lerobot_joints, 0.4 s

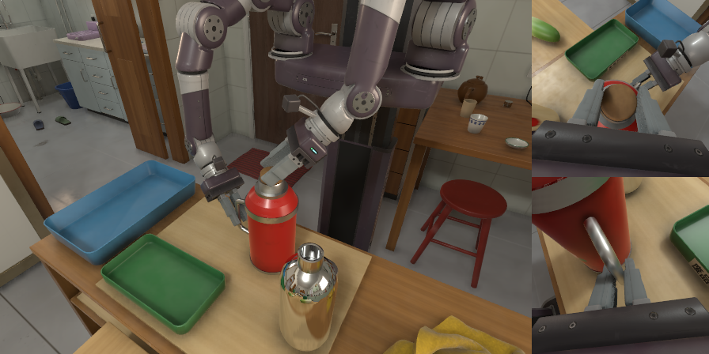R joints 13 65 35 76 94 48 5, 456 -111 96, 26 70 -66, 94 -35 0, 15. L joints -13 26 41 104 131 41 10, 457 -19 272, 42 -61 -67, -82 -57 0, 45. Torso joints 905. Base. Camera 902 267 627, -68 -45 -57, -54 84 -2
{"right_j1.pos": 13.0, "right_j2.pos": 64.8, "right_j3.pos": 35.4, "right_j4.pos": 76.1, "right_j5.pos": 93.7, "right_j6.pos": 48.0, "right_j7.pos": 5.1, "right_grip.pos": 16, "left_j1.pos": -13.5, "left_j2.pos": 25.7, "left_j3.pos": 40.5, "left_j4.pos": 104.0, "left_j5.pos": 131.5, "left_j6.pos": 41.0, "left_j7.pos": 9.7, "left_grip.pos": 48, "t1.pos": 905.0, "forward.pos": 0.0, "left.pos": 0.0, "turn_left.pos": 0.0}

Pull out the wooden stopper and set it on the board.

{"right_j1.pos": 13.0, "right_j2.pos": 64.8, "right_j3.pos": 35.3, "right_j4.pos": 76.2, "right_j5.pos": 93.7, "right_j6.pos": 48.0, "right_j7.pos": 5.2, "right_grip.pos": 0, "left_j1.pos": -13.6, "left_j2.pos": 24.5, "left_j3.pos": 40.2, "left_j4.pos": 104.9, "left_j5.pos": 131.0, "left_j6.pos": 40.5, "left_j7.pos": 10.4, "left_grip.pos": 38, "t1.pos": 904.9, "forward.pos": -0.2, "left.pos": 0.2, "turn_left.pos": 0.0}
